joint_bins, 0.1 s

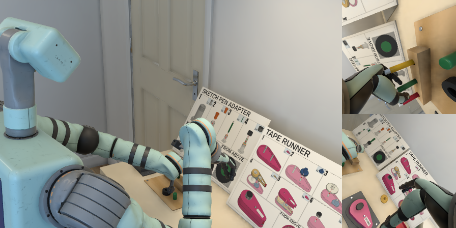R joints 43 13 -12 116 72 -151 91, 499 -133 225, 0 0 -100, 100 0 0, 81, tips 13 -10 103, 18 89 104, 3 90 105. L joints 64 22 -69 61 26 -92 56, 649 187 74, 24 82 -52, -96 29 3, 13, tips 13 -21 105, 13 -57 105, 5 -37 63. Torso joints 281. Camera -273 -811 851, 61 69 -38, 75 -66 0

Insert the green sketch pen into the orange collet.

128 128 128 128 128 128 128 255 128 128 128 128 128 128 128 128 128 128 128 128 128 128 128 128 27 128 126 128 128 130 128 128 128 128 128
